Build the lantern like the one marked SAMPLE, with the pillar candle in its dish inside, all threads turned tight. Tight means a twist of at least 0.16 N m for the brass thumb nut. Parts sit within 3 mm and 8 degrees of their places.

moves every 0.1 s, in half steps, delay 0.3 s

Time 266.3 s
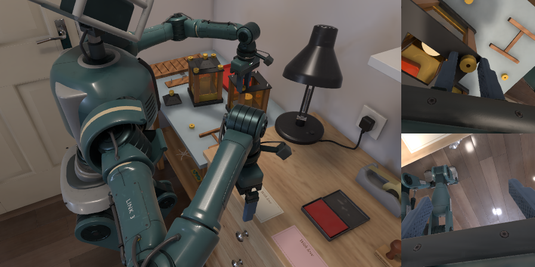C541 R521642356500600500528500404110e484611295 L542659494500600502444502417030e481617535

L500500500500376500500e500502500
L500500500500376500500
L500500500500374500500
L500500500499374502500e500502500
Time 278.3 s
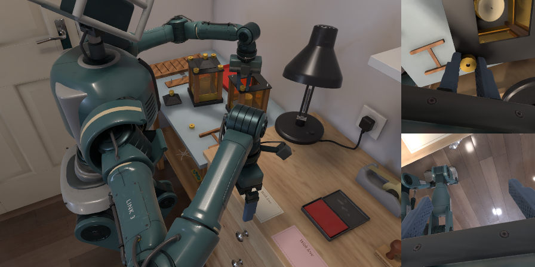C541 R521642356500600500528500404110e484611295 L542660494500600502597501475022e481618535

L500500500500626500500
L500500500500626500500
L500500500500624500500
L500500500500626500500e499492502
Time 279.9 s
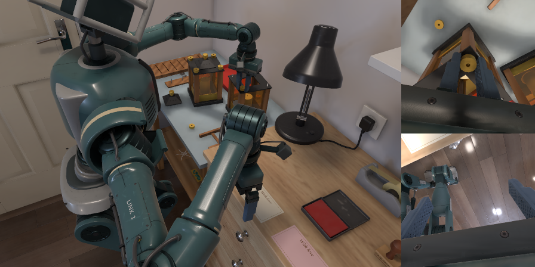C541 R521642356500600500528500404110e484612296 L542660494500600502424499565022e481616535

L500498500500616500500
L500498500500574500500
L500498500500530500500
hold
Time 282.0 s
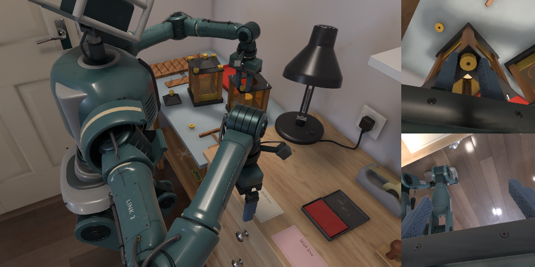C541 R521642356500600500528500404110e484611295 L542659494500600502411499546030e481616535

L500500500499374502500
L500500500500374500500
L500500500500376500500
L500500500500376500500e500500500
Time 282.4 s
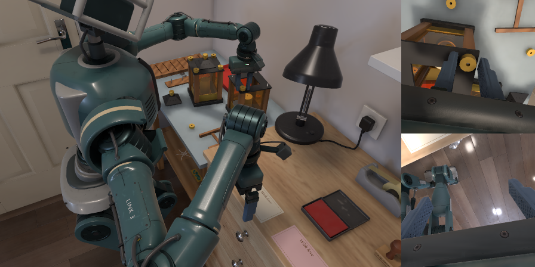C541 R521642356500600500528500404110e484611295 L542659494500600502405501470030e481616535

L499500502500374500500
L500500500500374500500
L500500500500374500500e500502500
L500500500499376502500
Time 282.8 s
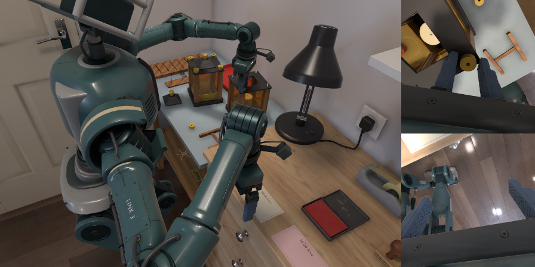C541 R521642356500600500528500404110e484611295 L542659494500600502475502403030e481617535

L500500500499374502500
L500500500500374500500
L500500500500374500500e500502500
L500500500500374500500
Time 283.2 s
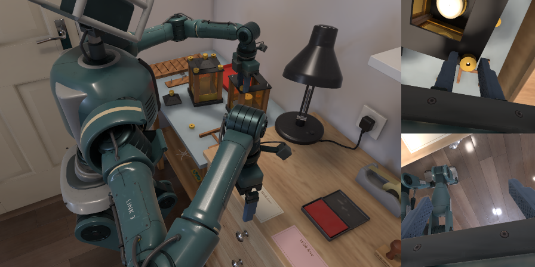C541 R521642356500600500528500404110e484612295 L542659494500600502560501420030e481618535

L500500500500374500500
L500500500500392500484e500500500
L500500500500474500500
L500498500500566500493
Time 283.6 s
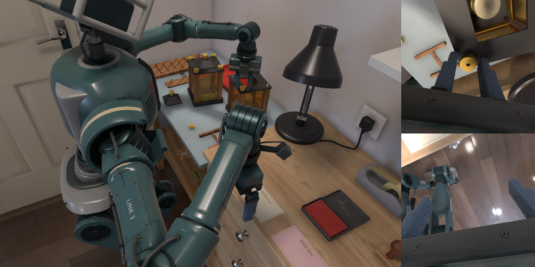C541 R521642356500600500528500404110e484612295 L542659494500600502600500498030e481619535

L500500500500616500500
L500500500500626500500
L500500500500624500496e499492502
L500500500500626500500
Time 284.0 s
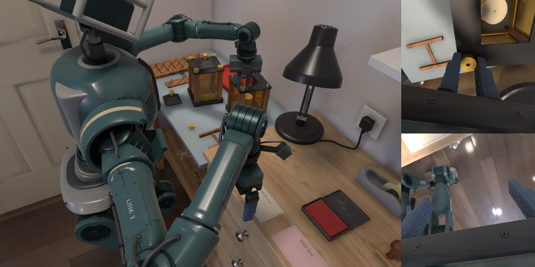C541 R521642356500600500528500404110e484611295 L542659494500600502597500475021e481618535

L500500500500626500500
L500500500500626500500
L500500500500626500500e499490502
L500500500500626500500
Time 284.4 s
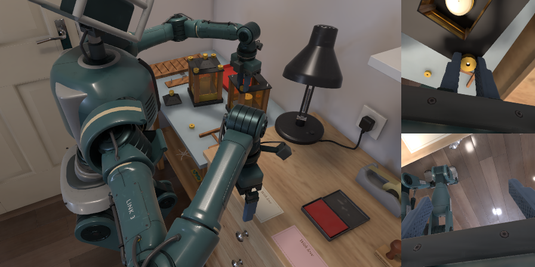C541 R521642356500600500528500404110e484612295 L542659494500600502541502409021e481617535

L500500500500624500500
L500498500500624500500
L500498500500626500500
L500498500500626500500e500496500
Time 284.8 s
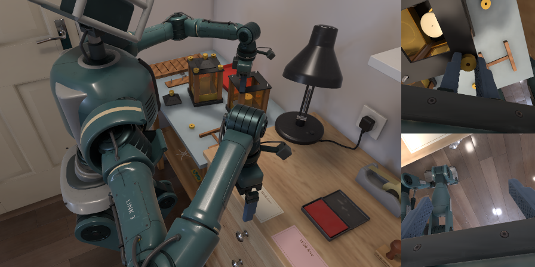C541 R521642356500600500528500404110e484612295 L542659494500600502454502411021e481616535

L499498502500626500500
L499498502500624500500
L500498500500626500500e499492502
L500498500500624500500
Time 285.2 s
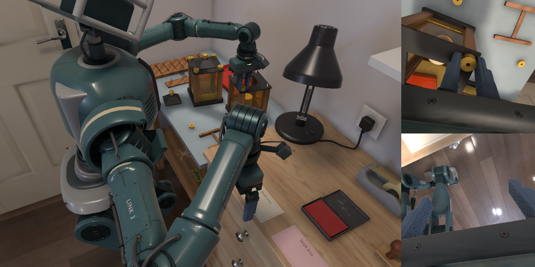C541 R521642356500600500528500404110e484611295 L542659494500600502402500481021e481616535

L500498500500626500500
L500498500500626500500
L500498500500626500500e500496500
L500498500500626500500
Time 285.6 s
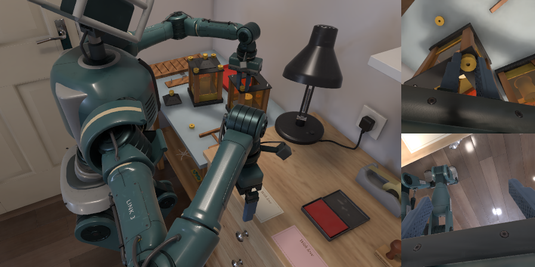C541 R521642356500600500528500404110e484612296 L542659494500600502424498565021e481615535

L500498500500626500500
L500498500500618500500e499494502
L500498500500576500500
hold
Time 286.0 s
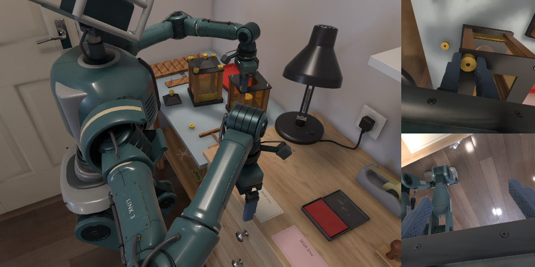C541 R521642356500600500528500404110e484611295 L542659494500600502492498600021e481615535

hold
hold
L500498500500450500515
L500498500500402500509
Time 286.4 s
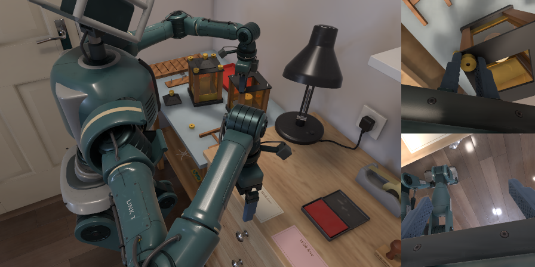C541 R521642356500600500528500404110e484612296 L542659494500600502536498593021e481614535

L500500500499378502500
L500502500500376500500e500500500
L500500500500374500500
L500500500500376500500
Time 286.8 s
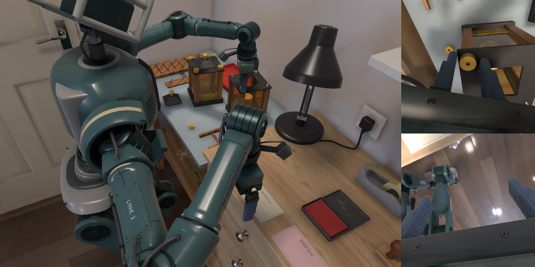C541 R521642356500600500528500404110e484612295 L542659494500600502482498598030e481615535

L499500502500376500500
L500502500500376500500e500502500
L500500500500376500500
L500500500500376500500
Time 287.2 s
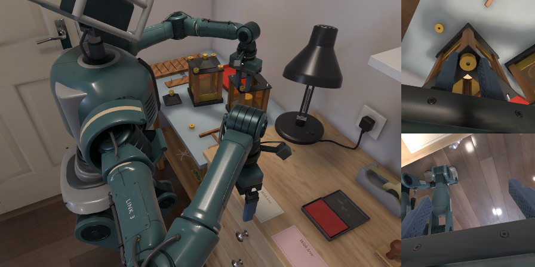C541 R521642356500600500528500404110e484611295 L542659494500600502412499547030e481616535

L500500500499376502500e500500500
L498500499499392502484
L500498500500470500500
L500500500500556500500
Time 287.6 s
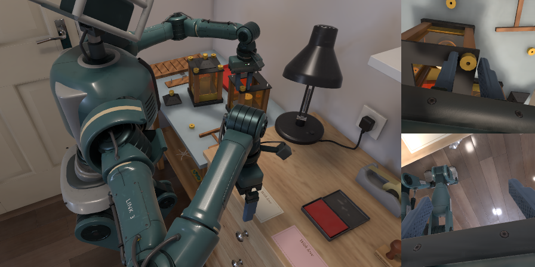C541 R521642356500600500528500404110e484611295 L542659494500600502408501461030e481616535

L500500500500604500500
L500500500500614500500e499492502
L498500499500614500500
L498500499500614500490
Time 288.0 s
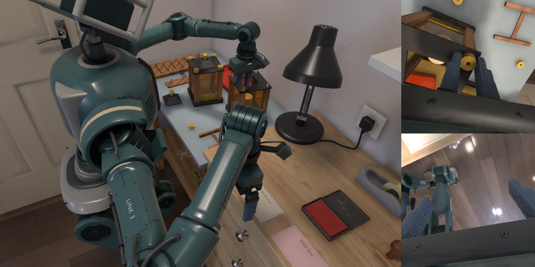C541 R521642356500600500528500404110e484611295 L542659494500600502405501467021e481616535

L498500499500614500500
L498500499500610500500
L500500500500572500490
L500500500500530500490
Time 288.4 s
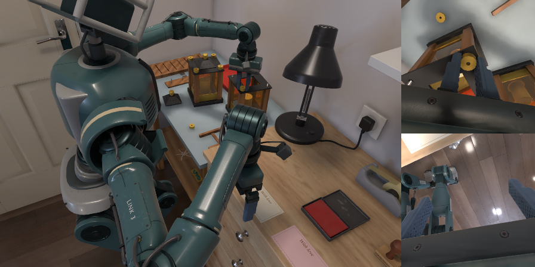C541 R521642356500600500528500404110e484612296 L542659494500600502416499554021e481615535

hold
hold
hold
hold
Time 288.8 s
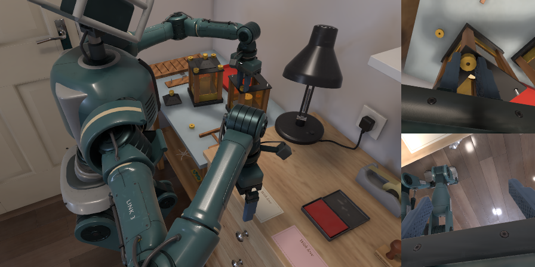C541 R521642356500600500528500404110e484612296 L542659494500600502437498578022e481616535

hold
hold
L500502500
hold
hold
L500502500500548500500e499490502
L500502500500590500500
L500502500500572500500
L500502500500528500500
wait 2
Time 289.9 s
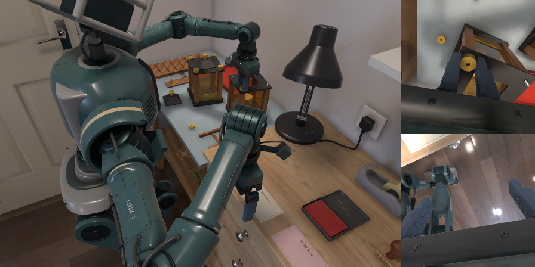C541 R521642356500600500528500404110e484612296 L542659494500600502471498596021e481615535

L500502500500502500511
hold
hold
hold
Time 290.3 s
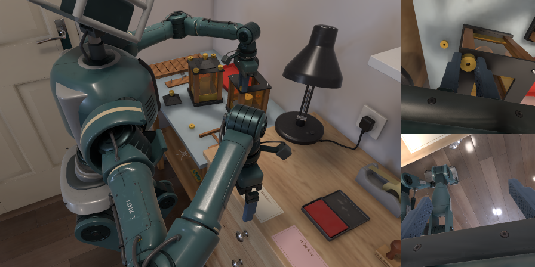C541 R521642356500600500528500404110e484612296 L542659494500600502475498597021e481615535

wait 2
L499488502
L497474501
L491464499500492500500
L481464497500482500497
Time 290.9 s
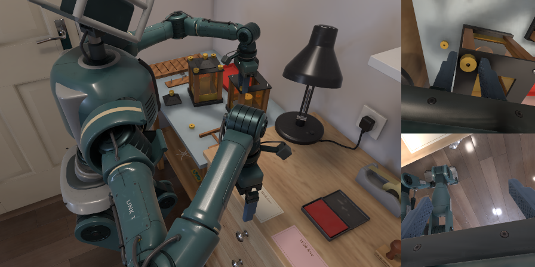C541 R521642356500600500528500404110e484612296 L542660494500600502476498597032e481615535

L462488496500464500500
L442518493500448500500
L431548493500438500500
L427562491500434500500
